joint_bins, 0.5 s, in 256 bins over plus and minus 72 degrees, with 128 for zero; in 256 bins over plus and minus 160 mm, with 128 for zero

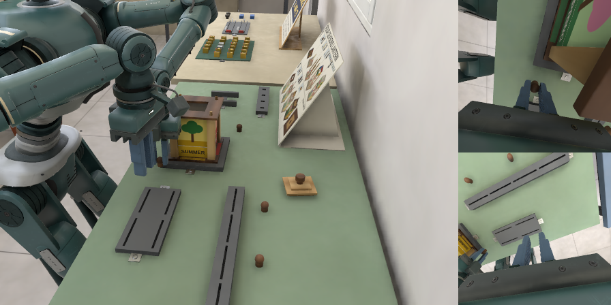R joints 122 78 -104 122 -75 101 55, 346 -334 214, 0 0 -100, -18 -98 0, 18. L joints 101 2 -111 113 -87 67 18, 290 -47 49, 0 0 -100, 100 1 0, 17. Torso joints 404. Base. Camera 564 -963 621, -9 86 -51, 99 11 1

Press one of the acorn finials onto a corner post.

128 128 128 128 128 128 128 42 144 141 150 133 151 146 113 0 128 128 128 128
